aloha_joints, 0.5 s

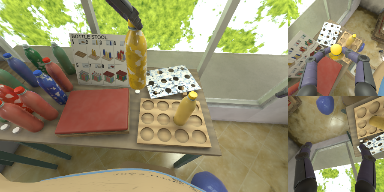R joints 159 54 -135 119 -84 29 70, 331 -404 1127, 14 -5 -99, 29 96 0, 126, tips 0 -74 146, 0 74 147. L joints 146 33 -99 111 -57 25 -131, 396 86 1270, 43 -47 -77, -74 -67 0, 24, tips 0 21 146, 0 -19 146. Torso joints 527. Base. Head 9 53. Camera 92 10 1388, 60 10 -80, 16 -99 0
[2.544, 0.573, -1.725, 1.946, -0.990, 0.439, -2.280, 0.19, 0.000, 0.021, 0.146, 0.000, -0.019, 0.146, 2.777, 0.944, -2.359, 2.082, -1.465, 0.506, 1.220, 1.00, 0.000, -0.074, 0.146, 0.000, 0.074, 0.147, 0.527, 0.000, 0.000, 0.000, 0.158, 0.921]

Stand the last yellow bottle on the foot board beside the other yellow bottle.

[2.309, 0.427, -1.756, 2.033, -0.806, 0.176, -2.326, 0.07, 0.000, 0.008, 0.141, 0.000, 0.001, 0.138, 2.777, 0.946, -2.359, 2.083, -1.465, 0.506, 1.219, 1.00, 0.000, -0.074, 0.146, 0.000, 0.074, 0.147, 0.527, 0.000, 0.000, 0.000, 0.157, 0.921]
